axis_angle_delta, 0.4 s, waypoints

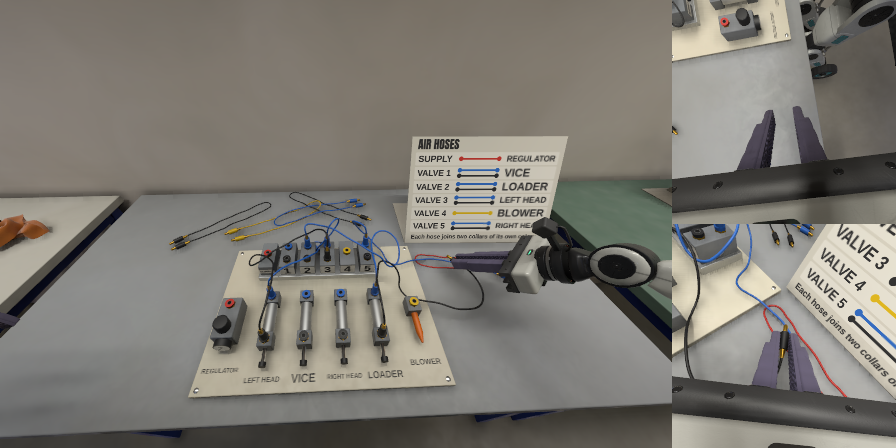R 490 -318 55, 55 45 -70, 68 -73 6, 13. L 273 463 198, -2 -34 -94, -100 0 2, 27. Base. Head -1 44. Camera 152 -1 512, 72 -1 -69, -1 -100 0

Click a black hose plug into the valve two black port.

right position: -0.1 4.2 7.4; rotation: -0.58 -0.46 0.68 27.7; gripper: 0.0
left position: 0.0 0.0 0.0
base: 0.0 0.0 0.0
